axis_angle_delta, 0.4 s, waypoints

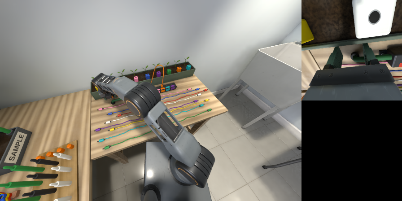R 472 467 42, 24 10 -97, 37 -93 0, 56. Base. Head 1 53. Camera 14 168 603, 60 1 -80, 2 -100 0

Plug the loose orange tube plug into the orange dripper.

position: 0.6 0.2 -2.4; rotation: -0.05 0.05 1.00 1.6; gripper: 3.5
base: 0.0 0.0 0.0
